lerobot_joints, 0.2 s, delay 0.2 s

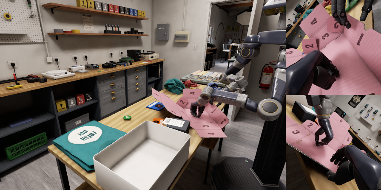R joints 56 32 -137 121 -33 -87 81, 337 -33 873, 31 3 -95, 95 9 31, 30, tips 15 25 124, 21 70 125, 4 69 125, -12 70 122, -28 72 109. L joints 38 40 -75 79 68 -66 -54, 467 53 815, 1 -1 -100, -16 99 -1, 0, tips 11 -38 120, 21 -43 123, 3 -47 123, -12 -51 122, -27 -53 110. Torso joints 615. Base. Camera 747 1115 1336, 10 -94 -33, -99 -10 -1
{"right_j1.pos": 56.5, "right_j2.pos": 31.8, "right_j3.pos": -137.4, "right_j4.pos": 120.5, "right_j5.pos": -33.3, "right_j6.pos": -87.2, "right_j7.pos": 81.1, "right_grip.pos": 31, "right_thumb_x.pos": 15.2, "right_thumb_y.pos": 24.6, "right_thumb_z.pos": 124.3, "right_index_x.pos": 21.2, "right_index_y.pos": 69.6, "right_index_z.pos": 125.5, "right_middle_x.pos": 4.1, "right_middle_y.pos": 69.2, "right_middle_z.pos": 125.2, "right_ring_x.pos": -12.5, "right_ring_y.pos": 70.1, "right_ring_z.pos": 121.8, "right_little_x.pos": -27.9, "right_little_y.pos": 72.5, "right_little_z.pos": 108.8, "left_j1.pos": 38.5, "left_j2.pos": 40.3, "left_j3.pos": -75.5, "left_j4.pos": 78.6, "left_j5.pos": 67.9, "left_j6.pos": -65.8, "left_j7.pos": -54.1, "left_grip.pos": 0, "left_thumb_x.pos": 11.1, "left_thumb_y.pos": -37.6, "left_thumb_z.pos": 120.0, "left_index_x.pos": 21.2, "left_index_y.pos": -43.3, "left_index_z.pos": 123.1, "left_middle_x.pos": 3.0, "left_middle_y.pos": -46.8, "left_middle_z.pos": 122.9, "left_ring_x.pos": -12.4, "left_ring_y.pos": -51.1, "left_ring_z.pos": 121.8, "left_little_x.pos": -27.1, "left_little_y.pos": -53.2, "left_little_z.pos": 109.6, "t1.pos": 614.6, "forward.pos": 0.0, "left.pos": 0.0, "turn_left.pos": 0.0}

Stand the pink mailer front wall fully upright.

{"right_j1.pos": 56.6, "right_j2.pos": 32.3, "right_j3.pos": -137.9, "right_j4.pos": 117.1, "right_j5.pos": -33.3, "right_j6.pos": -84.3, "right_j7.pos": 83.6, "right_grip.pos": 31, "right_thumb_x.pos": 15.4, "right_thumb_y.pos": 24.8, "right_thumb_z.pos": 124.4, "right_index_x.pos": 21.2, "right_index_y.pos": 69.6, "right_index_z.pos": 125.4, "right_middle_x.pos": 4.1, "right_middle_y.pos": 68.8, "right_middle_z.pos": 125.4, "right_ring_x.pos": -12.5, "right_ring_y.pos": 70.1, "right_ring_z.pos": 121.8, "right_little_x.pos": -27.3, "right_little_y.pos": 72.7, "right_little_z.pos": 108.9, "left_j1.pos": 38.1, "left_j2.pos": 39.7, "left_j3.pos": -75.9, "left_j4.pos": 77.1, "left_j5.pos": 67.8, "left_j6.pos": -65.3, "left_j7.pos": -55.1, "left_grip.pos": 0, "left_thumb_x.pos": 11.0, "left_thumb_y.pos": -39.8, "left_thumb_z.pos": 120.1, "left_index_x.pos": 22.7, "left_index_y.pos": -49.3, "left_index_z.pos": 126.0, "left_middle_x.pos": 1.0, "left_middle_y.pos": -53.7, "left_middle_z.pos": 126.9, "left_ring_x.pos": -12.3, "left_ring_y.pos": -51.0, "left_ring_z.pos": 121.7, "left_little_x.pos": -27.0, "left_little_y.pos": -53.2, "left_little_z.pos": 109.5, "t1.pos": 613.7, "forward.pos": 0.0, "left.pos": 0.1, "turn_left.pos": 0.0}
